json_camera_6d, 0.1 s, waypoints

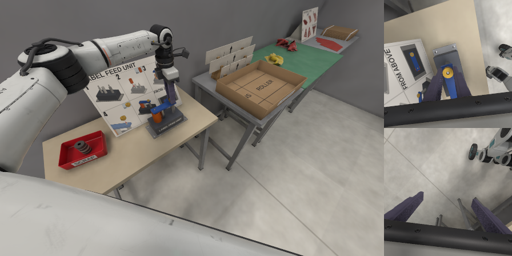R 546 84 197, 0 63 78, -97 -19 15, 128. L -101 -142 630, 0 63 78, 52 66 -54, 26. Camera 548, 0 -63 -78
{"right": {"position": [0.546, 0.084, 0.197], "rotation": [-0.244, 0.755, -0.609, -0.970, -0.189, 0.154], "gripper": 0.128}, "left": {"position": [-0.101, -0.142, 0.630], "rotation": [0.857, -0.403, 0.321, 0.515, 0.665, -0.541], "gripper": 0.026}}

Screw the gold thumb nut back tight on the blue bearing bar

{"right": {"position": [0.545, 0.084, 0.198], "rotation": [-0.244, 0.755, -0.609, -0.970, -0.189, 0.154], "gripper": 0.128}, "left": {"position": [-0.102, -0.142, 0.629], "rotation": [0.965, 0.200, -0.167, -0.261, 0.749, -0.609], "gripper": 0.000}}
